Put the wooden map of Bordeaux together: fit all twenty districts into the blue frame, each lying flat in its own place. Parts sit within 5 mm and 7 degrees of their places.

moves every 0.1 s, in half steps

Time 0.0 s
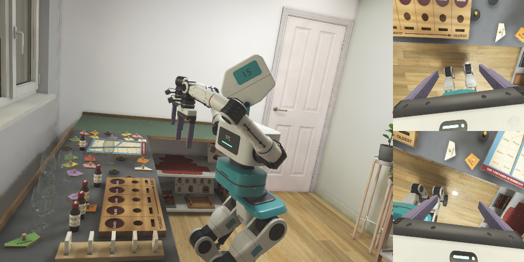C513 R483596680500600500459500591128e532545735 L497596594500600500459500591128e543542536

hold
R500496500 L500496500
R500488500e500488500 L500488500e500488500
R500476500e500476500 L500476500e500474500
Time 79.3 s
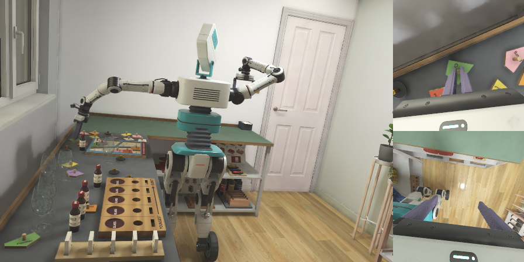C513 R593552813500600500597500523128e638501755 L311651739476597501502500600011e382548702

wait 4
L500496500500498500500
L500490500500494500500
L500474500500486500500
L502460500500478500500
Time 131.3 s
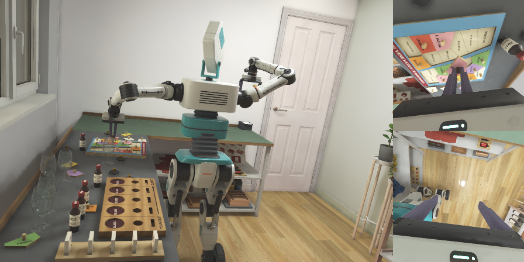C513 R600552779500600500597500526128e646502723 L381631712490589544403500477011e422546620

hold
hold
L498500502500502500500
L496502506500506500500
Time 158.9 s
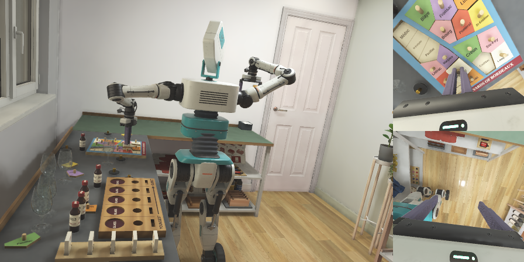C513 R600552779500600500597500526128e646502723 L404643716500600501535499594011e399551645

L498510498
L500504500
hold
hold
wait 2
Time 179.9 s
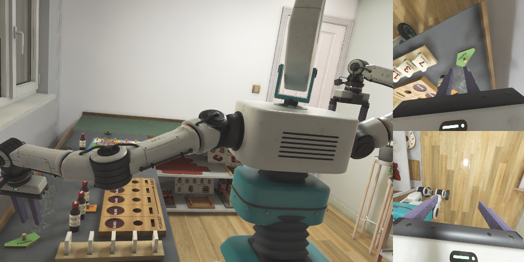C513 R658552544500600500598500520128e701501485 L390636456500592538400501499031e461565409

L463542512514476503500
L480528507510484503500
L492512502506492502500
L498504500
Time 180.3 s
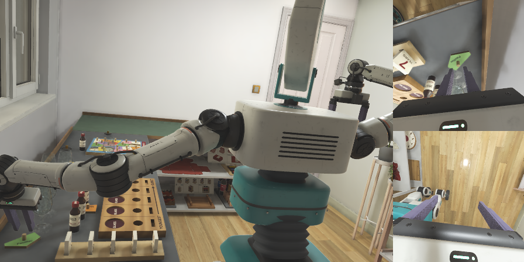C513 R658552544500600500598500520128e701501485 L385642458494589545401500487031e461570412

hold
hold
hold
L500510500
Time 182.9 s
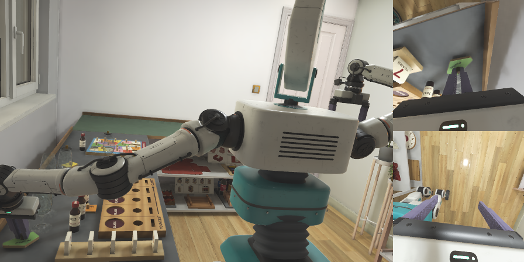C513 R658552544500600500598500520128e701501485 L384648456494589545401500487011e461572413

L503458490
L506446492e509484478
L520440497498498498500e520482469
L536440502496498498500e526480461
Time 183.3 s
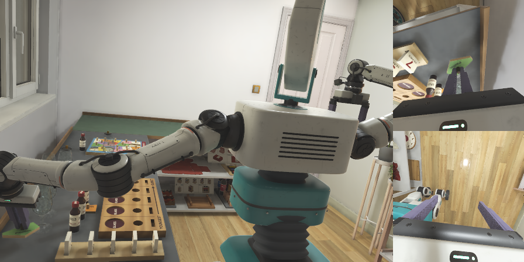C513 R658552544500600500598500520128e701501485 L386637455494589545401500486011e464568408

L551436515492498500500e530476457
L561434529492498498500
L568432540490498497500
L570432546490498497500
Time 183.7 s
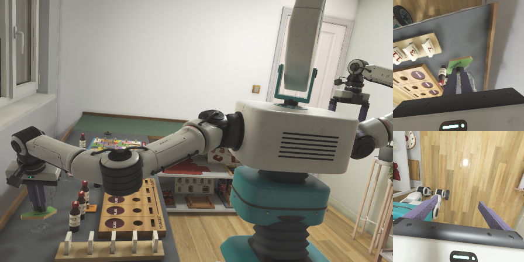C513 R658552544500600500598500520128e701501485 L399622460493592538401499484011e470562399

L570434550490498495500e509474486
L567440554490498495500e496476498
L559452565490498495500e481480511
L552466577490496495500
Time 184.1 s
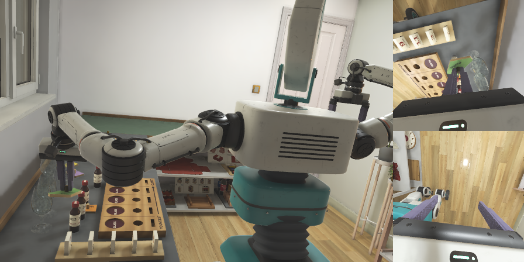C513 R658552544500600500598500520128e701501485 L413609472494595530402499482011e470556399

L545478590490496497500
L541488598490498497500
L537492602490498497500e438482569
L537494602490496497500e438486583
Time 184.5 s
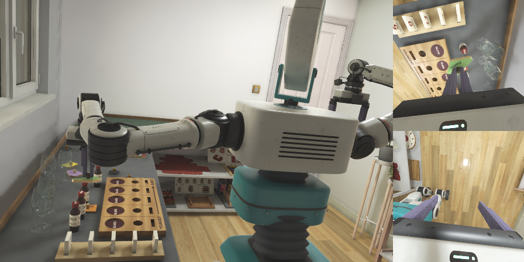C513 R658552544500600500598500520128e701501485 L422606492495597522402500479011e457551410

L537492602490496497500e441482591
L537492600490496497500e447480599
L537492600490496497500e455482604
L537492600490496497500
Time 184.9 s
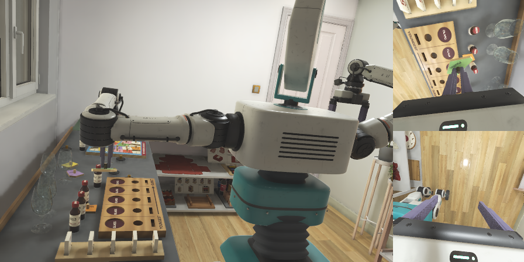C513 R658552544500600500598500520128e701502485 L430604515497599513403500476011e446547432

L537492602490496497500
L537492602490498497500
L537492600492498498500
L537494596492496498500
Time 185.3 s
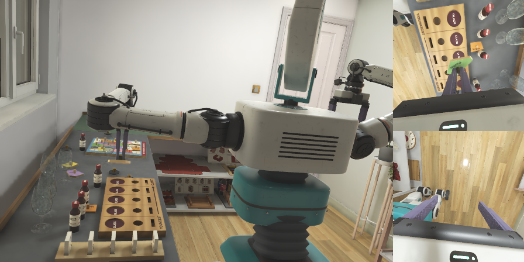C513 R658552544500600500598500520128e701501485 L438603537499600505403500474011e441543459

L532494584492498498500e511486599
L525494567494498498500e514486579
L514496543498498500500e511488551
L507498518e505496522
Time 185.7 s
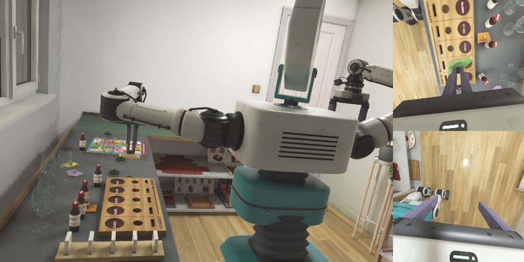C513 R658552544500600500598500520128e701502485 L444602552500600500404500472011e444541477

L502498506
hold
hold
hold
hold
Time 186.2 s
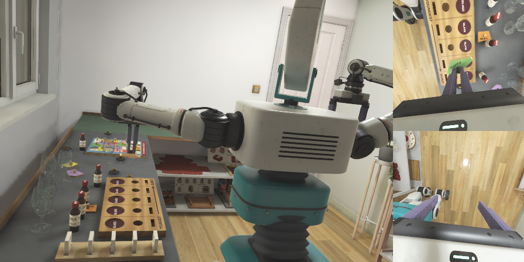C513 R658552544500600500598500520128e701501485 L444602552500600500404500472011e444541477

B503500500
B509500501
L500500502498500500500 B515500501
B521500501
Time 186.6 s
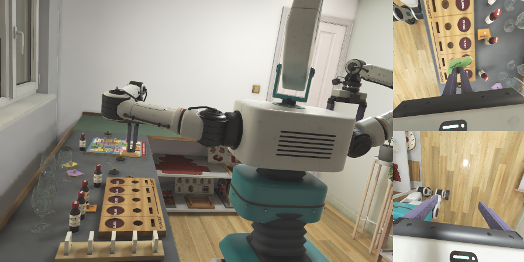C513 R657552549500600500598500520128e701501489 L443601557500600500404500472011e443541480

B527500501
B533500502
B538500502
B543500503
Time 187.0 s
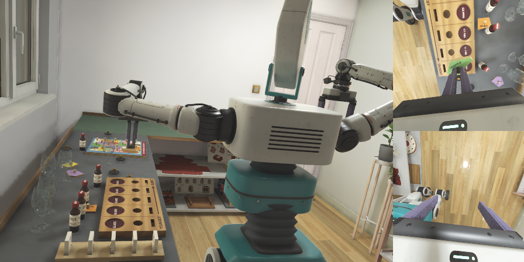C513 R654552564500600500598500520128e698501503 L439601571500600500404500471011e440541494

B548500503
B552500503
B556500503
B560500503
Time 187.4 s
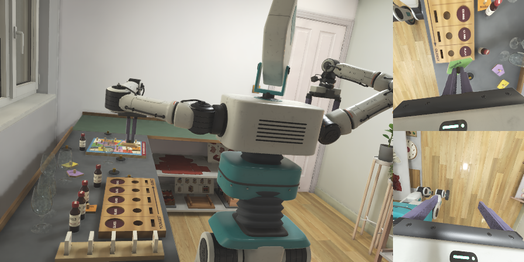C513 R648552588500600500598500521128e693501526 L434601592500600500404500470011e436541515

B564501503
B566501504
L500502500 B568500504
B570500504
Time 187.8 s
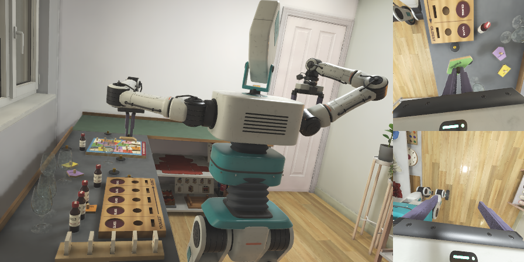C513 R640552617500600500597500522128e686501556 L426602619500600500405500469011e429541541

B572500504
B573500504
B573500504
B572501504
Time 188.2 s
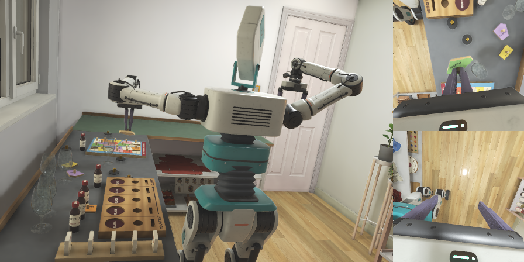C513 R632552650500600500597500524128e679501588 L418602649500600500405500468011e422541571

B572501504
B571500504
B569500504
B566500504
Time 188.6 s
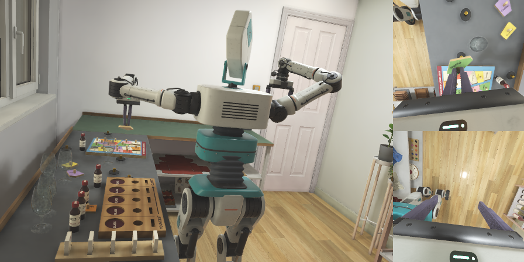C513 R623552681500600500597500525128e671501620 L409602677500600500406500467011e414541599

B563500504
B560500504
B557500503
B553500503
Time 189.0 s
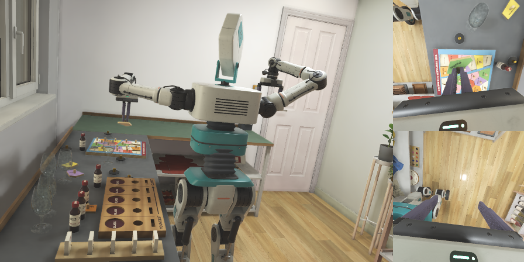C513 R616552707500600500597500526128e664501647 L402602701500600500406500466011e407541624

B549501503
B544501503
B539500502
B533500502
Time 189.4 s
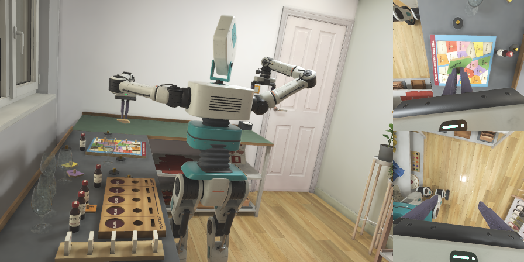C513 R610552725500600500596500527128e658501667 L396602718500600500406500465011e402541642

B527500501
B521500501
B516500501
B510500501
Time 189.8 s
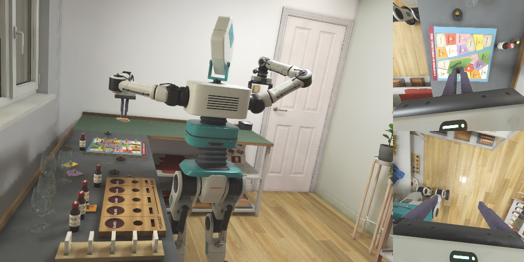C513 R607552734500600500596500527128e655501678 L393602726500600500406500465011e399541651

hold
B500500506
B500500516
B500500529
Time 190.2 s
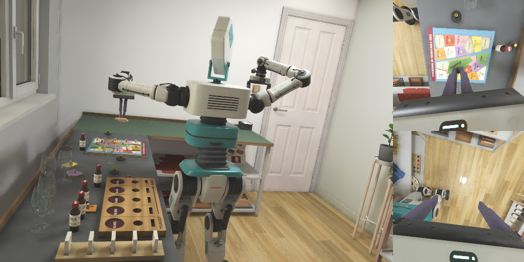C513 R604552736500600500595500530128e654501681 L391601721500600500408500462011e399541649

L498502500 B500500540
R498500500 L498500498 B500500550
R498500500 B501500558
L500500498 B501500565
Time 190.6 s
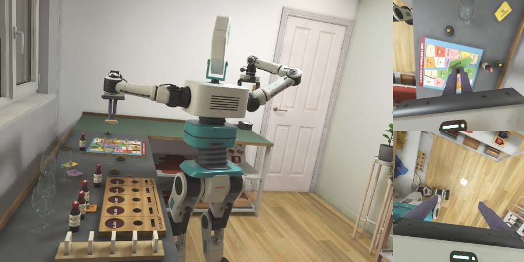C513 R588552746500600500589500545128e647501698 L379602697500600500415500448011e399541628

R498500502 B500500571
B500500575
B500500577
B500500576
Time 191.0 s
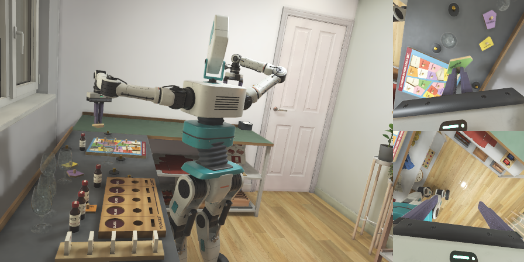C513 R562552755500600500577500564128e631501721 L371602659500600500429500429011e405541597

L500500500 B500500574
B500500571
B500500566
B500500558
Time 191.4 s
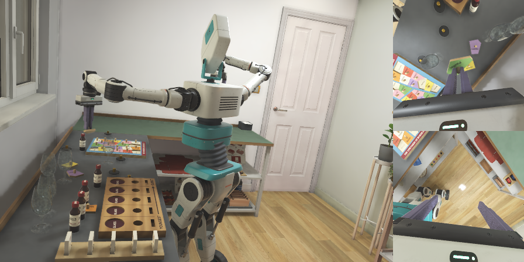C513 R538552758500600500562500579128e611501740 L371602624500600500445500416011e418541570

B500500549
R502500500 L500500502 B500500539
B500500528
L500500502 B500500517
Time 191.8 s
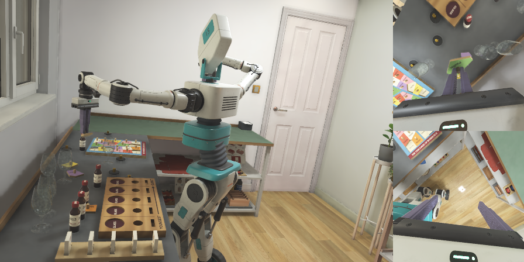C513 R525552758500600500553500585128e599501748 L374602606500600500455500411011e428541556

R502500502 L500498504
hold
R502500500
hold
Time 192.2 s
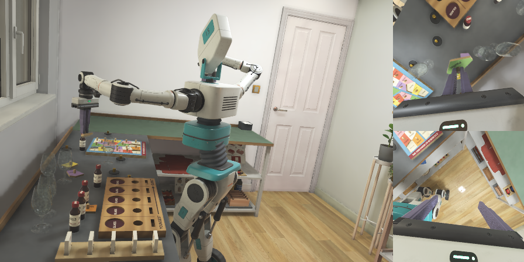C513 R525552758500600500552500585128e598501749 L374601606500600500455500411011e428541555

hold
hold
L498502506
L495506516500500502500
L490516542502498504500
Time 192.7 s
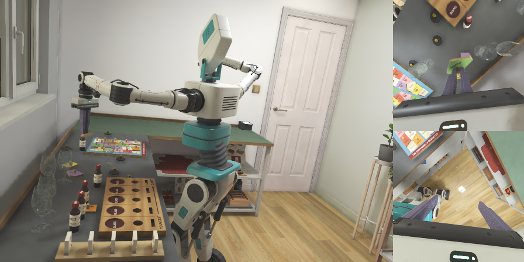C513 R525552758500600500552500585128e598501749 L373602608500600500455500411011e428541556

L485524565504498508500
L480532583505498510500
L477536595505496512500
L475536599505496512500
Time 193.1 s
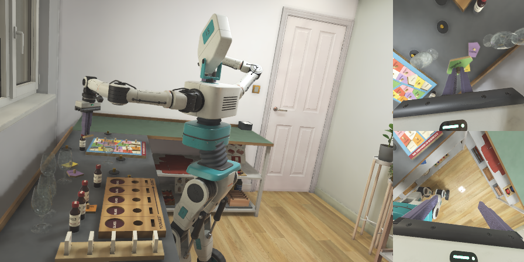C513 R525552758500600500552500585128e598501749 L370608622494600502457500410011e423543566

L475536599507496512500
L475536599507496512500
L477536599505498512500
L487538599505498512500
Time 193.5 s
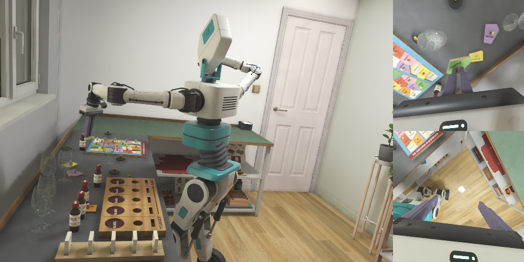C513 R525552758500600500552500585128e598501749 L364617646485599506460500408011e418546581

L499536598507496514500
L515536595505496514500
L529536596505498512500e497508558
L535536596505498512500e501514556
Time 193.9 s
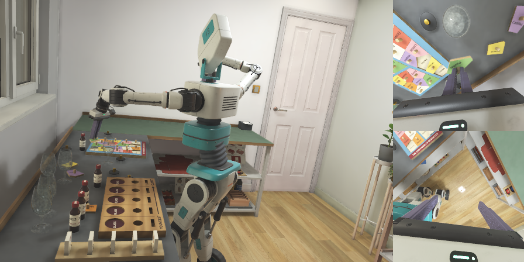C513 R525552758500600500552500585128e598501749 L366625668475596509462499407011e417550595

L535534594505496512500e503516564
L537536594505496510500e509520567
L535536594505496512500
L534538588505498512500
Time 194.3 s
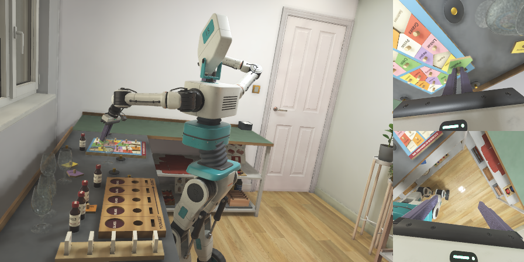C513 R525552758500600500552500585128e598501749 L374633689466593512465499406011e418554610

L530540576505498512500
L519536553505496510500
L512534531504498508500
L503524512504500506500
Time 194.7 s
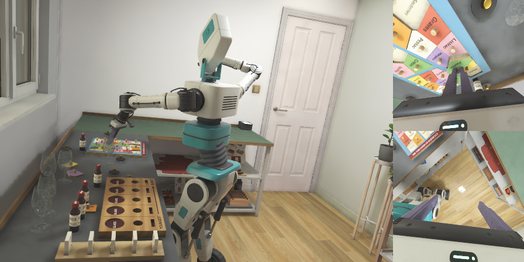C513 R525552758500600500552500585128e598501749 L379641701459590514467499406011e422560621

L502514504502500504500
hold
hold
L498500498
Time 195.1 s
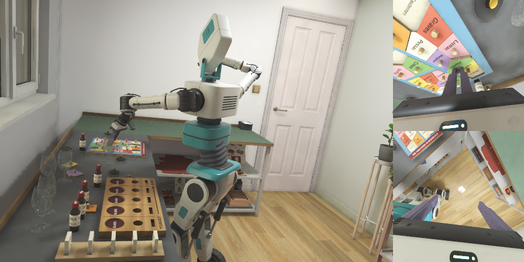C513 R525552758500600500552500585128e598501749 L379643702457589515467500406011e422561621

hold
hold
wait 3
L502500500
hold
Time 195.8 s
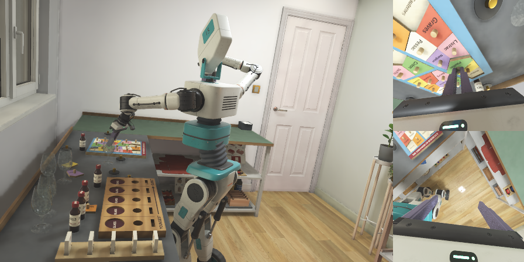C513 R525552758500600500552500585128e598501749 L379643701457589515467500406011e422561621

hold
hold
L500502500507500488500
L500504500513500481500
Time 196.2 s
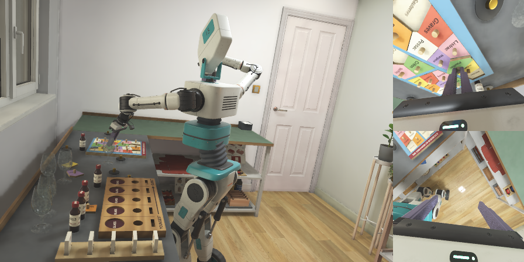C513 R525552758500600500552500585128e598501749 L379643701462591517467504406011e422561620

L500504500511500487500
L500506498
L498504500
L494502498
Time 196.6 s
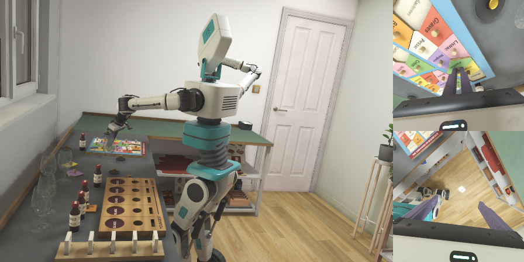C513 R525552758500600500552500585128e598501749 L378644701465592520467508406011e422562618

L498504498496500504500
L500506500493500510500
L502510502493500512500
L502510500493500512500
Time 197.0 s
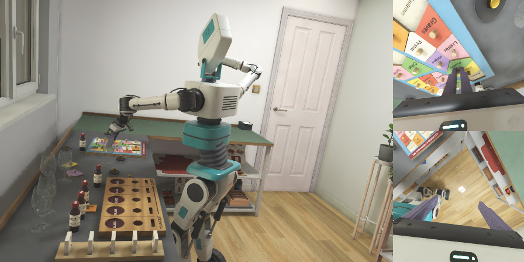C513 R525552758500600500552500585128e598501749 L378646701459590516467502406011e422562620

L504508500
L504506500
L502504500
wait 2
L500502500500500500520
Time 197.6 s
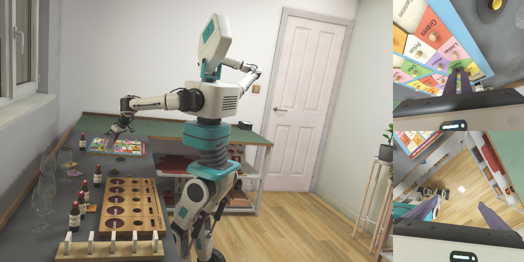C513 R525552758500600500552500585128e598501749 L379647701457589515467500406011e423563621

hold
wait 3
L500500500
hold
hold
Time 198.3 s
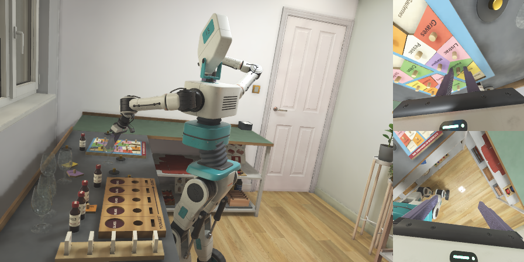C513 R525552758500600500552500585128e598501749 L379647701458589515467501406031e423563621

L500496500500498500500
L500490500500494500500
L504478496498488498500
L510468491498480496500
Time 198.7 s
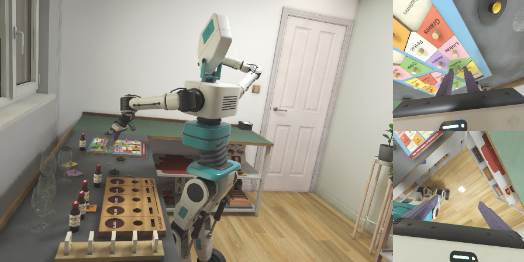C513 R525552758500600500552500585128e598501749 L380644701457590512474500404031e423562622

L527466475498472494500
L546472458498468494500
L563480443498466494500e486480467
L573488434500466492500
